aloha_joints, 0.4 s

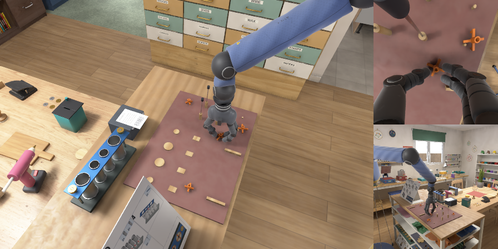R joints 89 49 -124 100 -60 -7 -64, 681 -389 40, -4 -6 -100, -91 -41 6, 25, tips 0 -24 176, 15 23 178, -15 23 178. Torso joints 933. Base. Camera 366 212 909, 41 -49 -77, -75 -66 2
[1.555, 0.847, -2.160, 1.752, -1.053, -0.121, -1.111, 0.17, 0.000, -0.024, 0.176, 0.015, 0.023, 0.178, -0.015, 0.023, 0.178, 0.933, 0.000, 0.000, 0.000]

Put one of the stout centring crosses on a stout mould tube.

[1.555, 0.847, -2.159, 1.752, -1.053, -0.121, -1.111, 0.11, 0.000, -0.021, 0.176, 0.015, 0.018, 0.178, -0.015, 0.018, 0.178, 0.933, 0.000, 0.000, 0.000]
